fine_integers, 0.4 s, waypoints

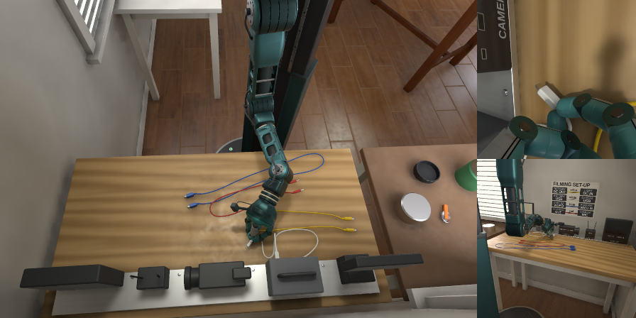R 474 203 29, 56 8 -82, -83 6 -56, 13, tips 0 28 104, 8 5 149, -6 3 149. Base. Camera 678 224 967, -42 -20 -89, -49 87 3
47449,20259,2853,-18083,18848,-4806,1316,0,2842,10421,817,471,14888,-587,339,14909,0,0,0

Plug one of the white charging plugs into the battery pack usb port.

47335,20447,1847,-18164,18709,-4683,1229,0,2875,10494,-509,-286,14010,775,-439,13935,-3,0,-8
